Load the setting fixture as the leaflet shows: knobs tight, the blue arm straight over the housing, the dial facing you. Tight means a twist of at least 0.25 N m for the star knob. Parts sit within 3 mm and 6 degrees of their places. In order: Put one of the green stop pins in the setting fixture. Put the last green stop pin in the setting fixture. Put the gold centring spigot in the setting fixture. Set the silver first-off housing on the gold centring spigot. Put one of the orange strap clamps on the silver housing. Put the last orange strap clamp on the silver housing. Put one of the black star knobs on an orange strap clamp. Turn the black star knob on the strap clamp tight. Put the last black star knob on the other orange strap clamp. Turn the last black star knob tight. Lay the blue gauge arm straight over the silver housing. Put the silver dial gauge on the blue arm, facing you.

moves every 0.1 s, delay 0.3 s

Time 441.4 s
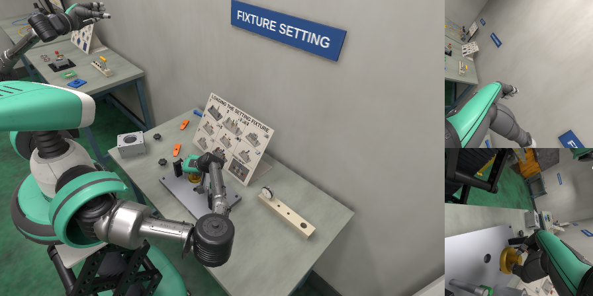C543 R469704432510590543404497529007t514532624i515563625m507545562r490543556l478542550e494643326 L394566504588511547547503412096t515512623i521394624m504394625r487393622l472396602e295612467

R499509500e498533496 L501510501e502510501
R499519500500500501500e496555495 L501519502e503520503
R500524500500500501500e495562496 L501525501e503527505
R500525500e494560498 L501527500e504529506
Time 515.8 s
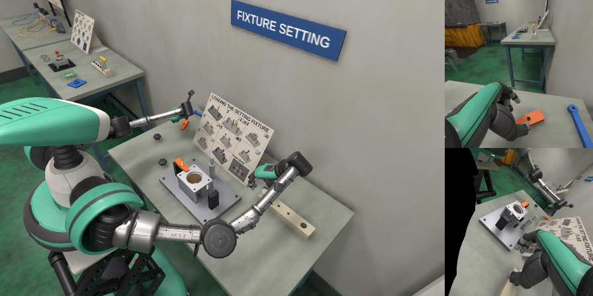C543 R536690400501600500419501559044t515517624i524576625m507577625r490540566l479539559e496669342 L441720553515584551596501471029t515483624i515422625m506457574r490460566l479461560e381683483

hold
L501509503
L502518505
L503525507
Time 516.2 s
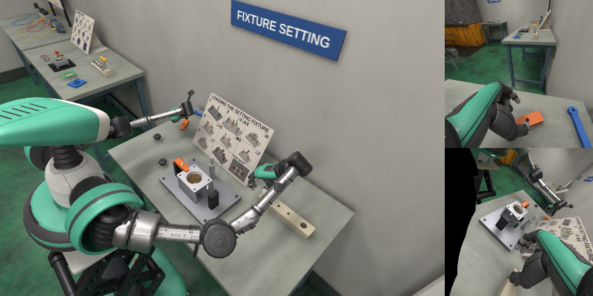C543 R536690400501600500419501559044t515517624i524576625m507577625r490540566l479539559e496669342 L441720553516584552596500471029t515483624i515422625m506457574r490460566l479461560e382682483

L504526507
L503524507
L502520505
L501514503
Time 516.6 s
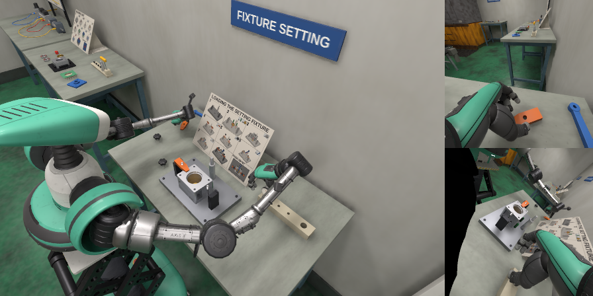C543 R536690400501600500419501559044t515517624i524576625m507577625r490540566l479539559e496669342 L442727555515584552596500471029t515483624i515422625m506457574r490460566l479461560e385683481

L501509502
L500504502
L500502501
hold
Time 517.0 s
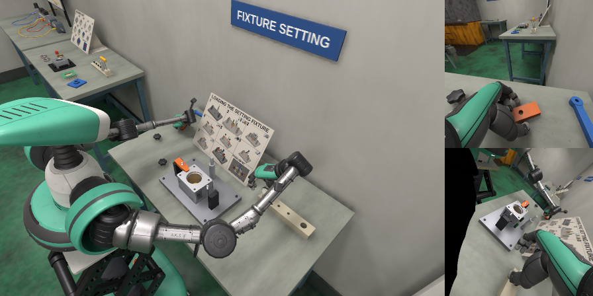C543 R536690400501600500419501559044t515517624i524576625m507577625r490540566l479539559e496669342 L443735557516584552596500471029t515483624i515422625m506457574r490460566l479461560e390682478

hold
Lt500497500i500503500
Lt500495500i500505500
Li500505500
Lt500496500i500505500
Lt500497500i500506500
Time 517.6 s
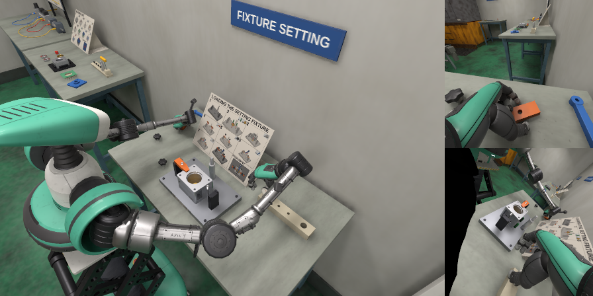C543 R536690400501600500419501559044t515517624i524576625m507577625r490540566l479539559e496669342 L443736558516584552596500471027t515482624i515423626m506457574r490460566l479461560e391682477

Lt500497500i500506500
Lt499497500i499506499
Lt499497500i499506499
Lt499496500i500506500
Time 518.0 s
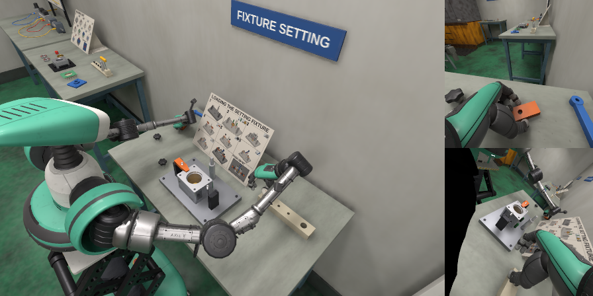C543 R536690400501600500419501559044t515517624i524576625m507577625r490540566l479539559e496669342 L443736557516584552596500471018t516477624i515430626m506457574r490460566l479461560e391682477

Li500499500
Lt500494498i501507498m500500499r500500499
Lt501486496i502515495m500500497r500500497l500500497
Lt501483495i503518494l501500497
Lt500490498i501511497m500500497r500500497
Lt500493498i501508498m500500497r500500497l501499498
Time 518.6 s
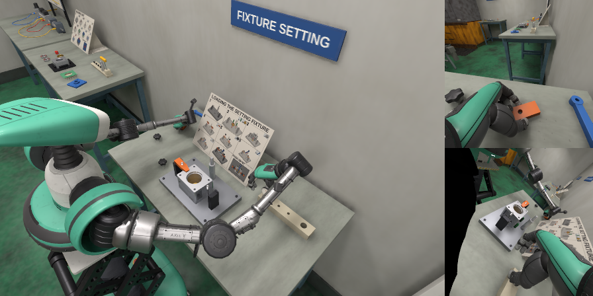C543 R536690400501600500419501559044t515517624i524576625m507577625r490540566l479539559e496669342 L443736557516584552596500471014t516474624i515433625m506457573r490460566l479461559e391682477

Lm500500497r500500497l500500498
Lm500500497r500500497l500500498
Lm500500497r500500497l500500498
hold
Lm500500497r500499498l500499498
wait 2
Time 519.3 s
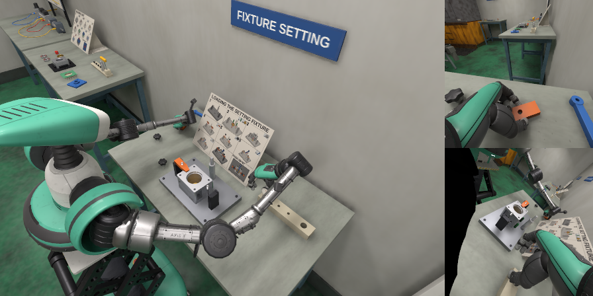C543 R536690400501600500419501559044t515517624i524576625m507577625r490540566l478539559e496669342 L443736557516584552596500471014t516474624i515434625m506456566r490460559l479460554e391682477

L501488496500502500500m500499498r500499499l500499499
L504477489500504500500
L507469476500508500500t501490498i501509498m500499499r499499499l500499499
L510470462500512500500t502488498i502511498r499499499e468513511
L512473452501516500500t502486497i502513496e468513510
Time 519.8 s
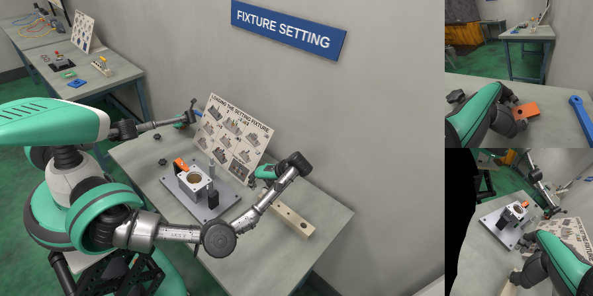C543 R536690400501600500419501559044t515517624i524576625m507577625r490540566l479539559e496669342 L443733556516584551595500469015t515474624i515434625m506456563r490459557l478459552e390682478

L513476449501519500500t502485496i502516495r500498499
L514479450500520500500t503483495i503518494
L514480452500520501500t503481495i504519494
L513481454500520501500i503519494
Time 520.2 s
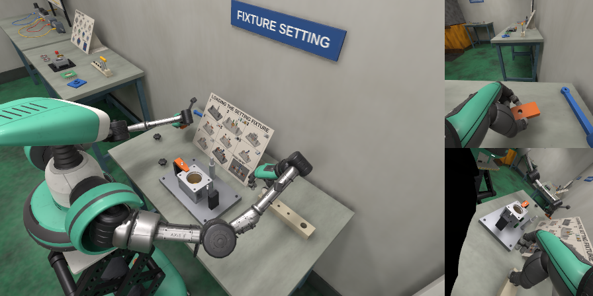C543 R536690400501600500419501559044t515517624i524576625m507577625r490540566l479539559e496669342 L447722541525584548588500453014t515474624i515434625m506455562r490458556l478458551e378687482

L512481456500521500500t502481494
L512482457499521500500e490499504
L512482458500521500500e492497504
L512483460500520500500e495497503
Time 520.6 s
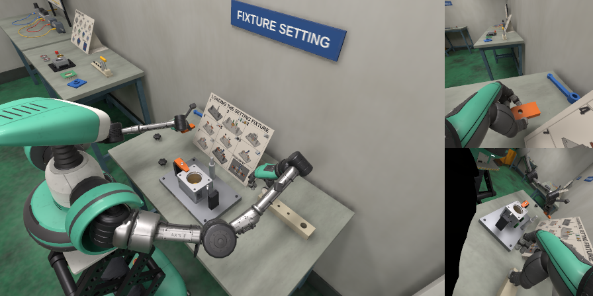C543 R536690400501600500419501559044t515517624i524576625m507577625r490540566l479539559e496669342 L453715522537584540572501431014t516473624i515434625m506455563r490457556l478458551e371691484

L511483461500520500500e496498502
L511483461499521500500e498498502
L512483461500521500500e499498502
L511484462500520500500e501498501
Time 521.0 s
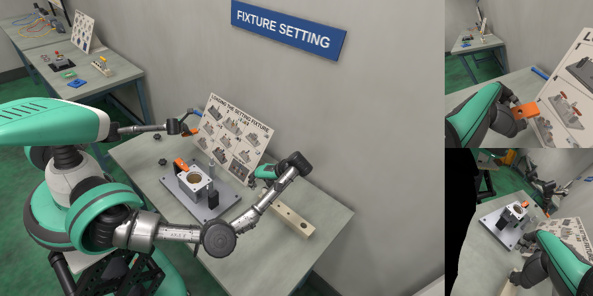C543 R536690400501600500419501559044t515517624i524576625m507577625r490540566l479539559e496668342 L458709505547584527550500413013t516473624i515434625m506455563r490457556l478458551e368690485

L511484462500520500500e502497501
L511484462499521500500e503497501
L512484462500521500500e505497501
L512483462500520500500e507497500
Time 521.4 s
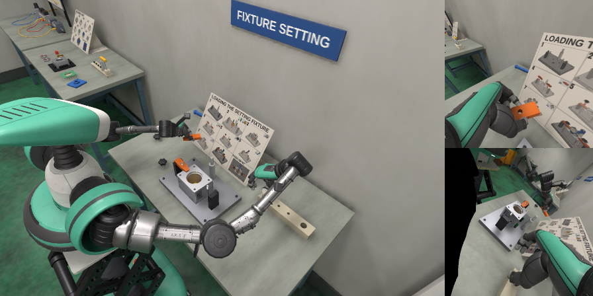C543 R536690400501600500419501559044t515517624i524576625m507577625r490540566l479539559e496669342 L463702489552584513524500403013t516473624i515434625m506455563r490457556l478458551e368690485

L512483461500520499500e509496499
L512483461499520499500e510496499
L512484460499521500500e512496498
L513482460500521500500e515495497
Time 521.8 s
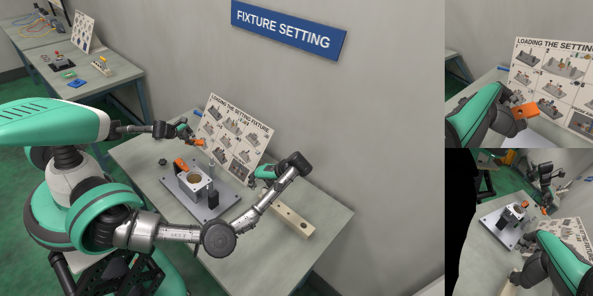C543 R536690400501600500419501559044t515517624i524576625m507577625r490540566l479539559e496669342 L467696473554584498496500400013t516473624i515434625m506455563r490457556l478458551e370688485

L514482459500520500500e517494495
L514482456500520500500e520494494
L515482454500520500500e522494492
L515486451500520500500e524495490
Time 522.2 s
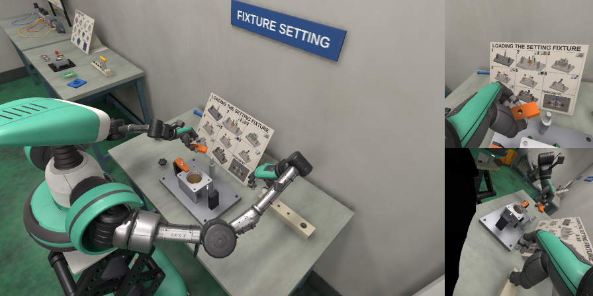C543 R536690400501600500419501559044t515517624i524576625m507577625r490540566l479539559e496669342 L472690456551584483468500405013t516473624i515434625m506455563r490457556l478458551e375687485

L516489449499520499500e525496488
L516500448499519500500e523500486
L516511451499517500500e519504484
L513524461500513500500e509510486
